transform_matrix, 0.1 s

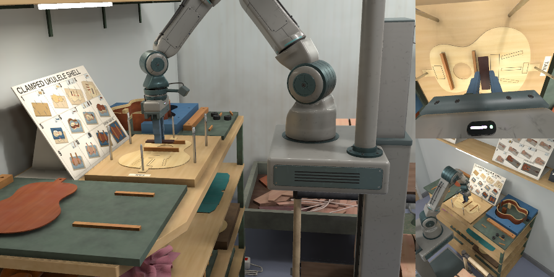R 502 72 956, -1 0 -100, -3 100 0, 21. Base. Camera 81 1357 1346, 20 -94 -28, -98 -20 -4
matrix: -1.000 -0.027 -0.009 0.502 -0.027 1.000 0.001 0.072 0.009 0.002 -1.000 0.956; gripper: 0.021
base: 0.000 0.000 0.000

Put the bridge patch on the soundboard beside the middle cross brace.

matrix: -1.000 -0.005 -0.006 0.508 -0.005 1.000 0.004 0.098 0.006 0.004 -1.000 0.940; gripper: 0.000
